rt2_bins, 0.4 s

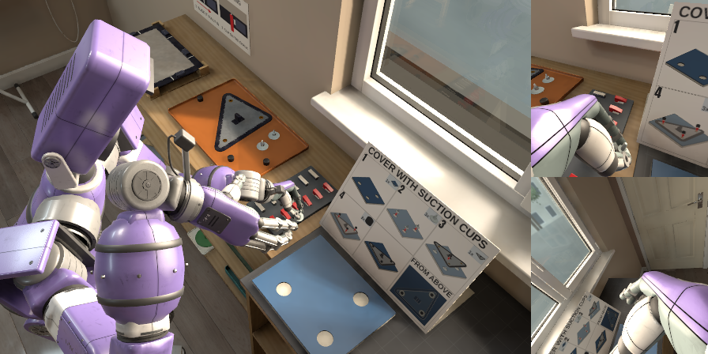R 438 -140 568, 45 67 -59, 68 -68 -25, 96, tips 15 -12 123, 21 106 124, 4 106 125, -13 107 122. L 526 182 91, 49 -29 -82, -32 -94 15, 3, tips 16 -33 124, 17 -56 126, 6 -45 63, -10 -43 56. Base. Camera 448 -602 1195, -1 64 -77, 100 0 -1

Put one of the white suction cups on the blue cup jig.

0 128 128 128 128 128 128 0 128 128 128 128 128 128 128 128 128 128 128 128 156 81 128 126 104 75 255 128 127 127 128 129 127 128 128 128 128 128 128 128 128 128
